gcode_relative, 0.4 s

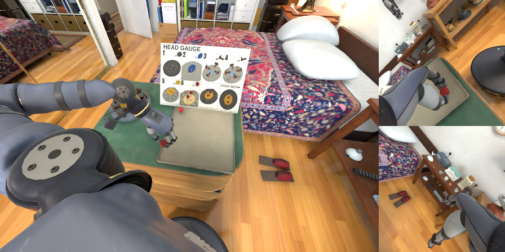R 540 -212 294, -1 0 -100, 80 -60 0, 96, tips 15 -12 123, 21 106 124, 4 106 125, -13 107 122, -28 104 102. L 279 316 97, 0 0 -100, -37 93 0, 19, tips 15 -28 124, 24 -62 126, 6 -62 125, -10 -42 56, -22 -41 51. Base. Camera 109 49 553, 49 41 -77, 64 -77 0

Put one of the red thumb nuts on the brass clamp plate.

T2 G91 G1 X12.2 Y42.8 Z8.9 A0.0 B0.0 C27.2 S3.6
T2 M100 (thumb) -0.2 -2.8 -0.6
T2 M100 (index) -0.1 2.2 -1.0
T2 M100 (middle) 0.0 1.7 -1.3
T2 M100 (ring) -0.9 -1.0 -1.0
T2 M100 (little) -0.6 -1.7 -0.3
